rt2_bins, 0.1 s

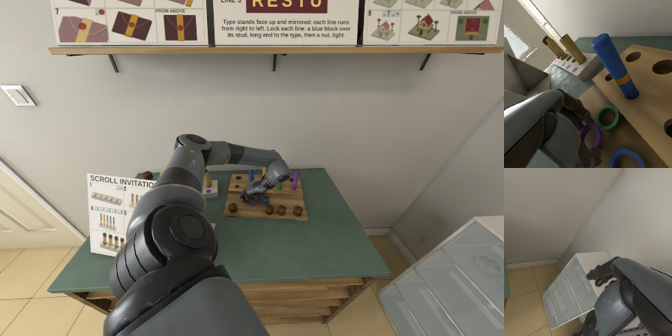R 544 -205 430, 0 0 -100, 100 0 0, 96, tips 17 -13 122, 29 106 123, 6 107 125, -18 107 121. L 445 493 33, -1 0 -100, 71 -71 -1, 35, tips 16 -22 123, 26 -73 124, 6 -74 124, -13 -40 61. Base. Head 52 37. Camera 105 69 635, 49 63 -60, 79 -62 0

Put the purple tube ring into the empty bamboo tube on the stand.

0 128 128 128 128 128 128 0 128 128 128 128 128 128 128 128 128 128 128 128 121 141 138 127 130 122 202 128 128 128 128 128 128 128 128 129 128 128 127 128 128 128 128 128
